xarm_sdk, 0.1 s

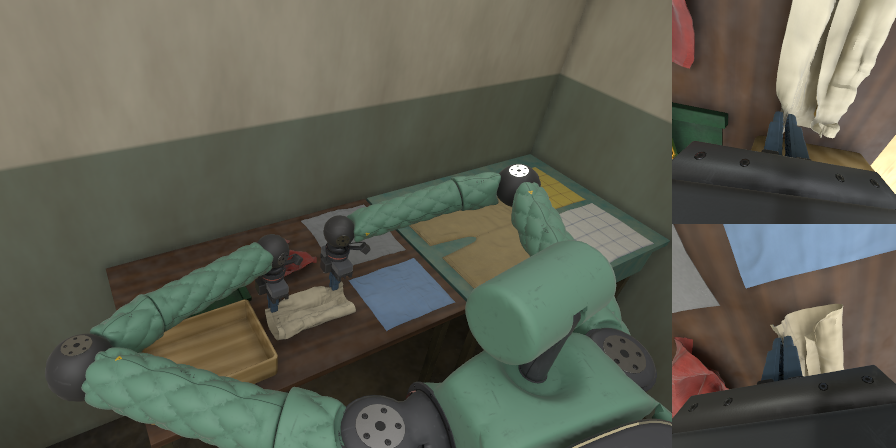R 693 70 52, 0 0 -100, -99 -15 0, 2. L 664 266 51, -1 0 -100, -99 -15 1, 6. Camera -224 486 1073, 72 -32 -62, -35 -93 7
right.set_servo_cartesian([693.0, 70.2, 51.9, 179.8, 0.1, -81.5])
right.set_gripper_position(18)
left.set_servo_cartesian([664.2, 266.1, 50.5, 179.6, 0.1, -81.3])
left.set_gripper_position(43)

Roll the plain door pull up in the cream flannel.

right.set_servo_cartesian([700.5, 70.8, 40.2, 179.9, 0.0, -81.5])
right.set_gripper_position(42)
left.set_servo_cartesian([671.7, 267.1, 39.8, 179.8, 0.1, -81.3])
left.set_gripper_position(31)
